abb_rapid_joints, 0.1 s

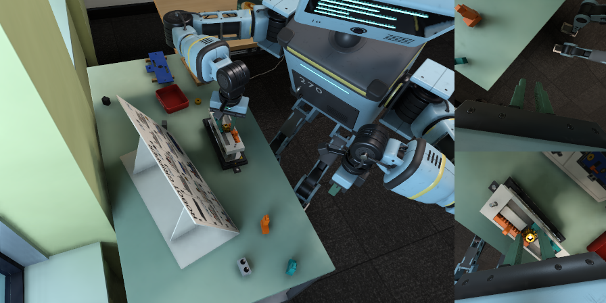R joints 116 45 -80 127 -90 98 -130, 405 -168 92, -1 -1 -100, 53 -85 0, 29. L joints 125 56 -81 134 99 -97 -9, 376 219 129, 0 0 -100, -100 -5 0, 19. Torso joints 330. Base. Camera 942 231 874, -48 -34 -81, -67 74 9
T_ROB_R: MoveAbsJ [116.2,44.6,-79.8,126.8,-89.5,97.7,-130.4], vmax, fine, tool0;
T_ROB_R: g_MoveTo 29.2;
T_ROB_L: MoveAbsJ [124.8,56.1,-81.2,134.0,98.8,-96.8,-8.7], vmax, fine, tool0;
T_ROB_L: g_MoveTo 18.9;
Set_torso [330.1];
Set_base [0.0,0.0,0.0];

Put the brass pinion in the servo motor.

T_ROB_R: MoveAbsJ [117.3,44.4,-78.9,126.7,-87.8,98.6,-130.1], vmax, fine, tool0;
